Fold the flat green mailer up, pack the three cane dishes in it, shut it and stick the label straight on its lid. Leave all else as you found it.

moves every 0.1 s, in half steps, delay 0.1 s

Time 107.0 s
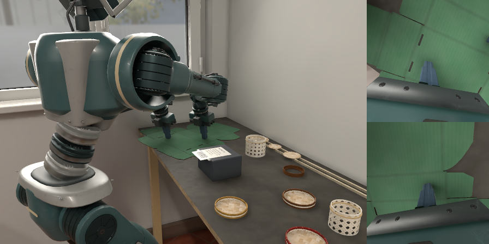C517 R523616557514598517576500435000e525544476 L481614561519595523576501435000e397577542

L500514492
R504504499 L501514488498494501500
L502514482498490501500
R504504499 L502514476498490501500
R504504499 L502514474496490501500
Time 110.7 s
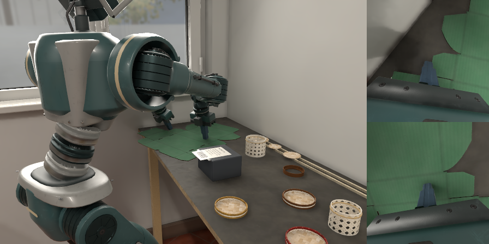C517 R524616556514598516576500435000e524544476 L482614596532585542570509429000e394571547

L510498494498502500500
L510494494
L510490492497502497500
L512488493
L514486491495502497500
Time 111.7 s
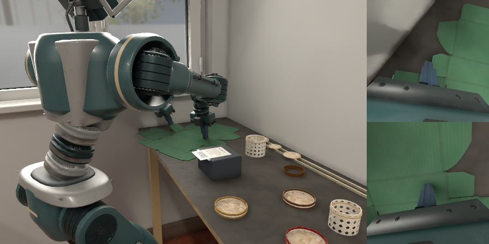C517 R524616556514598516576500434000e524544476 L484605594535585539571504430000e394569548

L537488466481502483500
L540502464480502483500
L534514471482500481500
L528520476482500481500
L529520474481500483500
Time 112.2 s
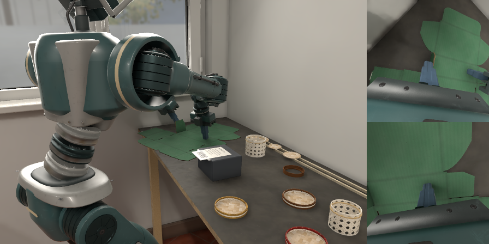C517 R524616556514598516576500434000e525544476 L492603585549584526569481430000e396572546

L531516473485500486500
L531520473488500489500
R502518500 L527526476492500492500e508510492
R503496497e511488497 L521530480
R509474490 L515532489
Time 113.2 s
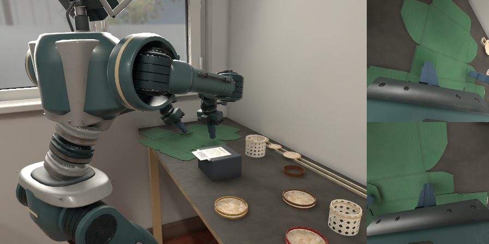C517 R534613544513598514573500431000e540541463 L501612577558579517566466433000e399577541

R551512440495506505500e539494450
R540514454497506503500
R525518473498504501500
R513520489
R505518497
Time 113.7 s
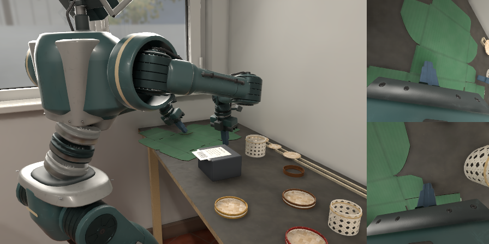C517 R544616531511599511569500428000e546541454 L501612577558579517566466433000e399576541

R502512500
L501524494497502503500
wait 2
R500506502
R497502503
R494500507500502500500
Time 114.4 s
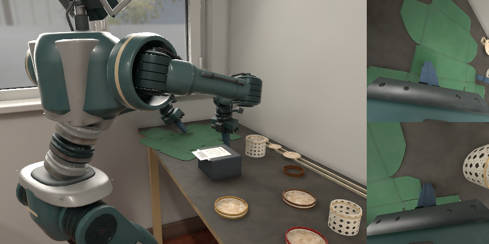C517 R544617531511599511569500428000e546542454 L501612577558579517566466433000e399576541

R492500508
R494500509
R494500509
R496498507
R496494507
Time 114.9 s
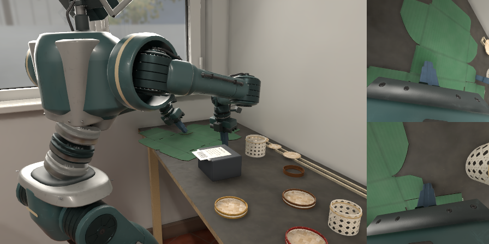C517 R543617532512599510568499427000e545542456 L501612577558579517566466433000e399576541

R496494507
hold
hold
hold
R494494507
R494488509
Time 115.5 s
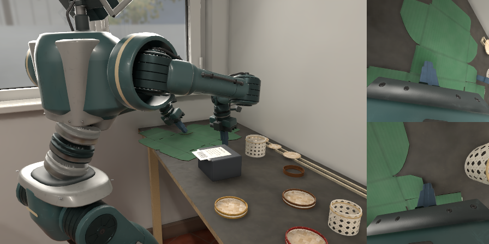C517 R543616532512599510568499427000e545541456 L501612577558579517566466433000e399576541

R491484510
R491480512501498502500
R486478515503498505500
R483476519508500508500
R477474525513500513500
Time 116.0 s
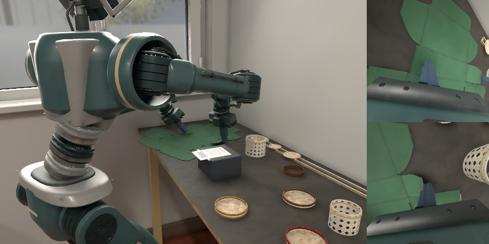C517 R542610533511599511569500427000e546539455 L501612577558579517566466433000e399576541

R472474530518498519500
R467482535520498519500
R466496537520500519500e501508494
R467514535520500519500
R469522534520500519500
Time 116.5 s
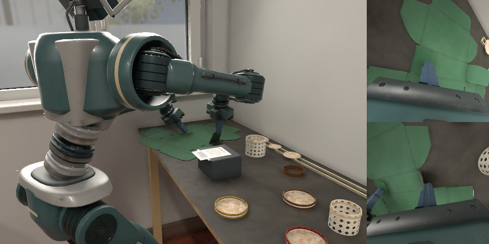C517 R535605541496596527567523429000e547541453 L501612577559579517566466433000e399577541

R472514532513500513500
R470512532507498506500
R472520532
R477528527 L499518498
R483532520 L491496504
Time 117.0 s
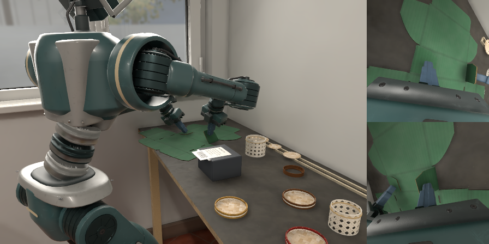C517 R527610549488593535565534432000e542546458 L501612577559579517566466433000e399577542

R488532514 L480470516499500504500
R494530507500502500500 L467458535508500508500
R498526501 L454466544515500516500
R500520500 L441472539511502521500
L430476524506502524500
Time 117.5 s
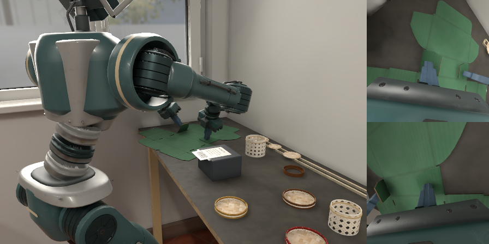C517 R525615552488593536565535432000e539548460 L493605584551583522568476431000e394571547

L423490494498502524500
L418506466492502525500
L416514455488502524500
L417516453489504522500
L419520452489504522500
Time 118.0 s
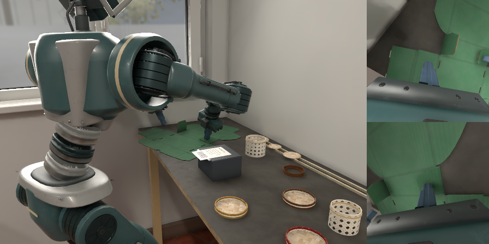C517 R525615552488593536565535432000e539548460 L470604578532593517570489429000e380568548

L424524455490502522500
L430530458493500521500
R500514498 L438536460496500517500
R508488492 L452536470497500514500
R519460480e528474480 L466532479497500512500
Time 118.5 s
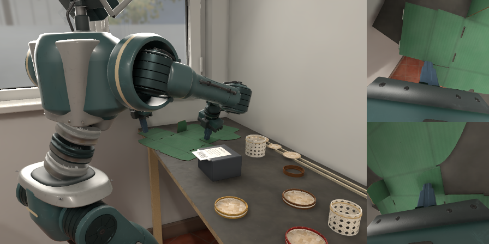C517 R525615552488593535565534432000e540548459 L451611567514598511570498429000e369567545

R535452465e539470460 L482524489
R543464451e540476452 L493518496
R531474440496498499500
R508478432491498496500
R469494431483498492500 L502500500
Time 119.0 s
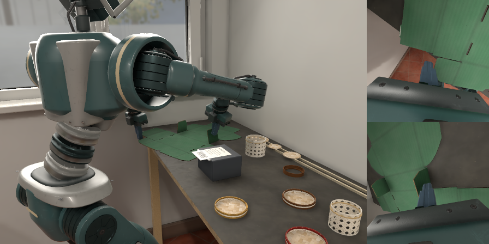C517 R533605539489594533565532432000e550541447 L447616565510599511570500429000e367568544

R436508435480498491500
R413514450480500489500
R402516464482500488500
R399516475484500488500e471502553
R396518481486500488500e463502561
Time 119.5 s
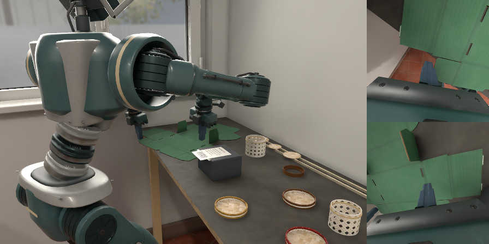C517 R512607525498599517568514428000e547541453 L447616565511599511570500429000e368568544

R399520484488500489500
R409526484488500491500
R431534485491500494500
R461540491497500497500
R483540494498500500500
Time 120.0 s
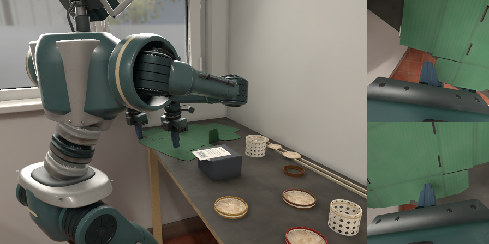C517 R489614521507599508569501427000e536546465 L447616565511599511570500429000e368568544

R496532499
R500528500 L500502500
hold
hold
hold
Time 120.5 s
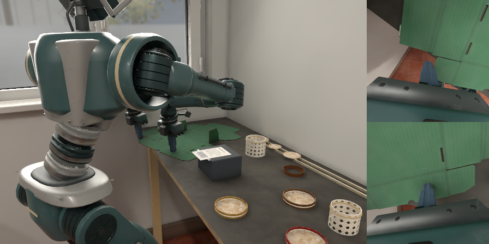C517 R488617520507599507569500427000e535546465 L447616564511599511570500429000e368568544

hold
hold
L501502504
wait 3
L507502504
L512502503
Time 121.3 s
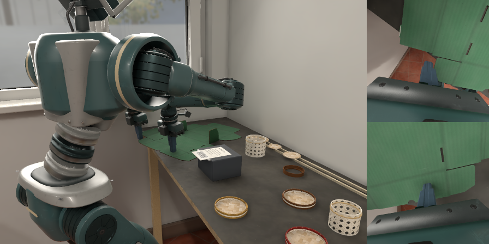C517 R488617520508599507569500427000e535546466 L448616565511599511570500429000e368568544

L510502500
L509502496
L508502494
L507500496
L508494494
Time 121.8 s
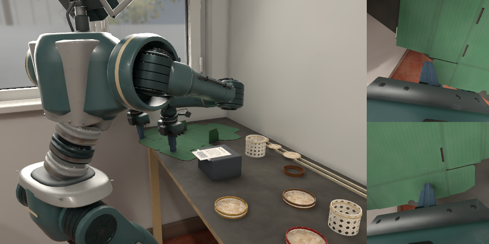C517 R488617520508599507569500427000e535546466 L449616564510599511571501429000e370569544

L508488494
L508486494
L508486492
L510484492
L511482490e504492507
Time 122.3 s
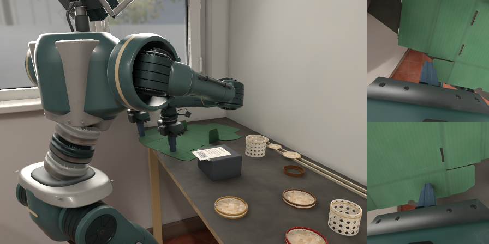C517 R488617520508599507569500427000e535546466 L450612564510599512571502429000e371568545

L513480489495502495500
L516480485492502492500
L524476479486500488500
L529476472481500483500
L534486469480500481500
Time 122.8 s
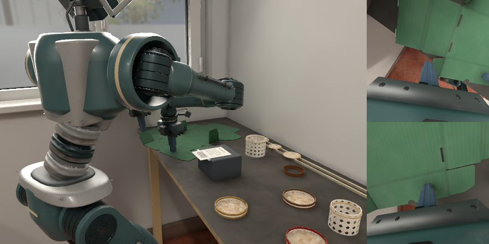C517 R488617520508599507569500427000e535546466 L454604559518598503570490429000e371567546

L534498469480500481500
L531506473480500479500
R500528500 L529514472480500481500
L532516471487500487500
L532514471493500494500
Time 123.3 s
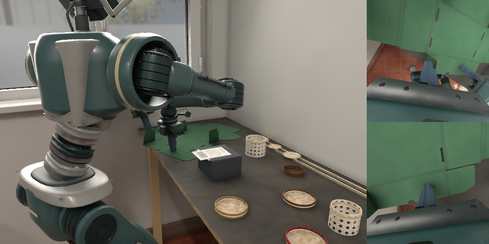C517 R488617520508599507569500427000e535546465 L462605551534593487566467433000e372571543

L529520474
R500524500 L526528478
R503502497 L518532484
R509480490 L511534488
R530476470502500499500e533476473 L506530493
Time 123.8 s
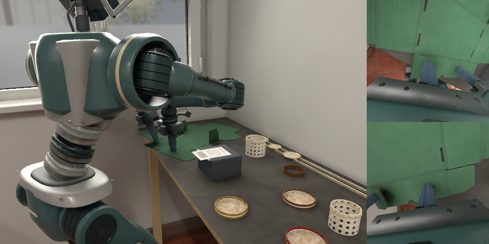C517 R488615519507600506569500427000e537546465 L468613545534593486566466433000e376576540

R553488453503500497500 L503526495
R563502445503500497500 L501522496
R565508444
R563508445502498499500 L501522496
R558508446503500497500
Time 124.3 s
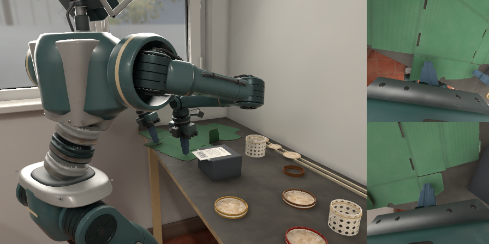C517 R504614504510599510569500428000e550542447 L469613545535593487566466433000e376576540

R545514459
R528518476e513496470
R513518491
R504516499
R501512502
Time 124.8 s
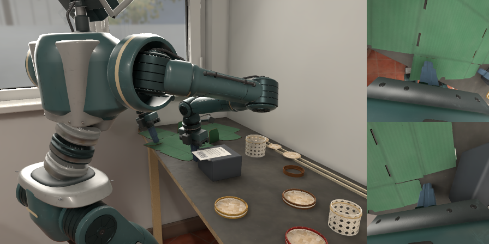C517 R511617498511599511569500427000e553542439 L469613545535593487566466433000e376576540

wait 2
R499508504
R497504505
R492502508
R491502512
R491502510
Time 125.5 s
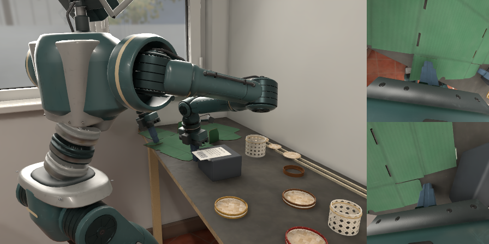C517 R510617499511599510569500427000e552542441 L469613545535593487566466433000e376576540

R493502511
R494498509
R494492509
R491486510
R491484510
